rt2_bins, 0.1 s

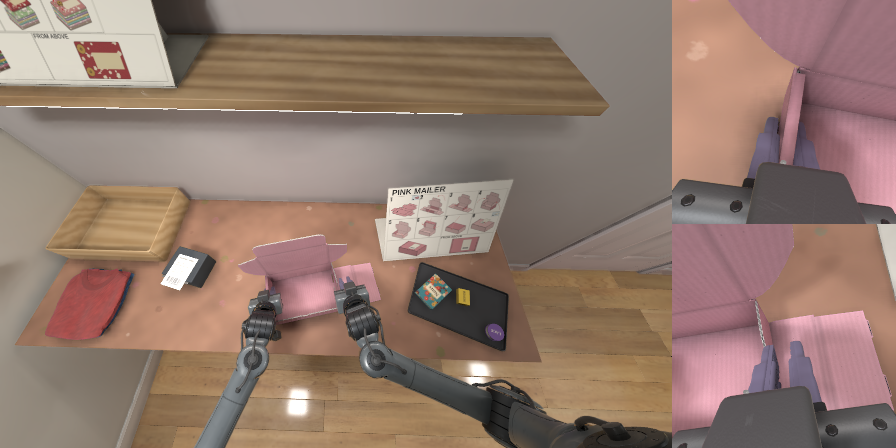R 429 -105 95, 72 -2 -70, -4 -100 -1, 14. L 483 152 32, 65 -2 -76, -5 -100 -1, 13. Base. Camera 224 -18 877, 48 -13 -87, -27 -96 0

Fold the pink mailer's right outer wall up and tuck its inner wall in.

0 126 114 127 129 141 128 216 128 128 128 128 128 128 243 128 128 128
